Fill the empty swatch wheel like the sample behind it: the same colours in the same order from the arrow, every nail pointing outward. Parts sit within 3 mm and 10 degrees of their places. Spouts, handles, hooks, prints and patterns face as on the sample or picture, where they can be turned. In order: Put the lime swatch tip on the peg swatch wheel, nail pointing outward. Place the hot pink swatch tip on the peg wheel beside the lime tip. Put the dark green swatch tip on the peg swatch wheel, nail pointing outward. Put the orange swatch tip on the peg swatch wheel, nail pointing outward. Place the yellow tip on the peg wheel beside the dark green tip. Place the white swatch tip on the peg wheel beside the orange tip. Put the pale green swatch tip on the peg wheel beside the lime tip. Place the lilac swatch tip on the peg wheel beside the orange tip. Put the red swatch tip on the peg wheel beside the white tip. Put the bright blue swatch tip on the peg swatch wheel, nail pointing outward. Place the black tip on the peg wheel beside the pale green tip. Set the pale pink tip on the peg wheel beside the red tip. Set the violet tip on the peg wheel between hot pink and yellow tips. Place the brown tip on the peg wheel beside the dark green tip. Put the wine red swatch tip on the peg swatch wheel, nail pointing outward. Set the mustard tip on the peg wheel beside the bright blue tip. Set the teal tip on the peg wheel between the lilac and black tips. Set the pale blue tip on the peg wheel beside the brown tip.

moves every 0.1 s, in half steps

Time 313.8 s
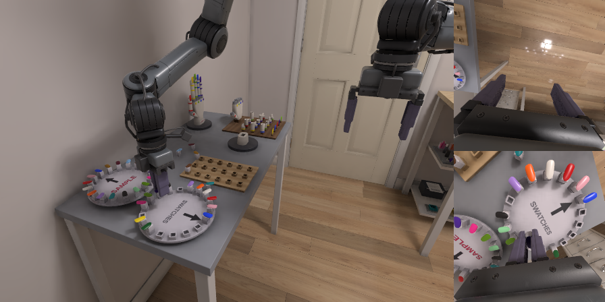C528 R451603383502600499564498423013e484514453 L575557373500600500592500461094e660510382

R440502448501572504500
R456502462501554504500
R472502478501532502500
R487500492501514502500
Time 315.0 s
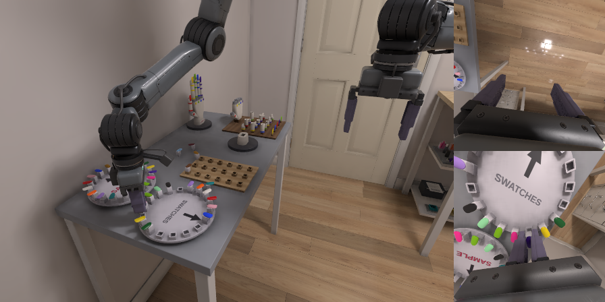C528 R441609374500600501525501403013e482513440 L575557373500600500592500461094e660510382

R500522500
R498518501
R500516500
R500514500
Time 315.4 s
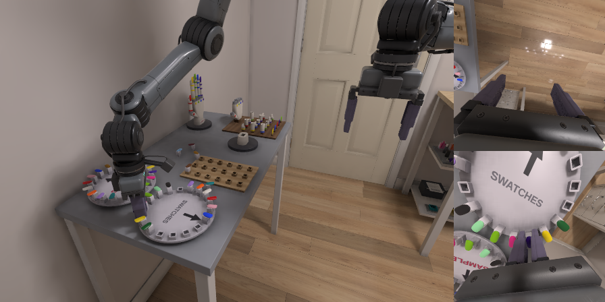C528 R440612374500600501525501403013e481513438 L575557373500600500592500461094e660510382

hold
hold
R500504500498500501510
R500500500498500501506
R500500500500500500500
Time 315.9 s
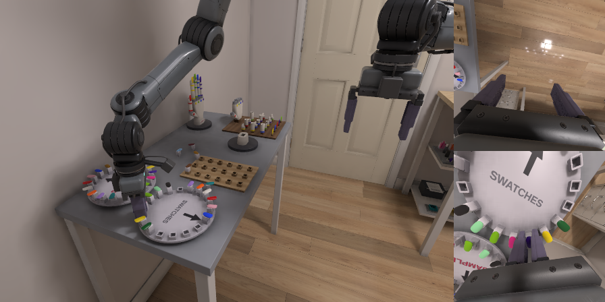C528 R440612374500600500525500403013e481513439 L575557373500600500592500461094e660510382

hold
hold
hold
hold
hold
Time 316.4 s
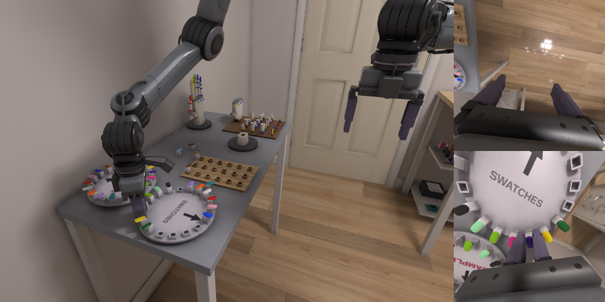C528 R440612374500600500525500403019e481513439 L575557373500600500592500461094e660510382

R500478500
R501460502500500500507
R501464510500496500500
R508478523500490500500
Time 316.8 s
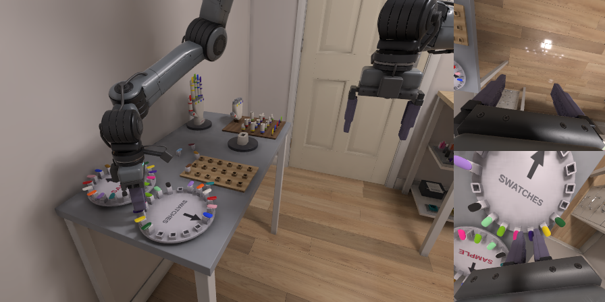C528 R441605376500600500527500404024e483514442 L575557373500600500592500461094e660510382

R521490550500476500500
R531500580500462500500
R538504607500452500500
R542502619500446500500
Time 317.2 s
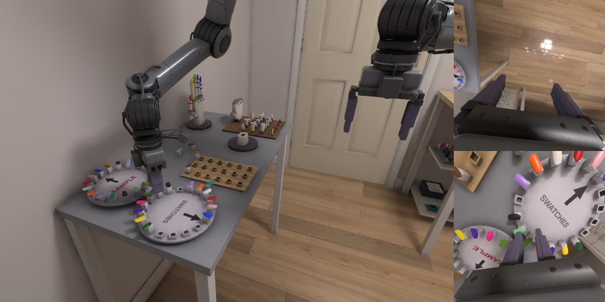C528 R448605395499600500556500417026e486514459 L575557373500600500592500461094e660510382

R548504623502442499500
R547506621501442497500
R543508614499446498500
R539508603500452500500
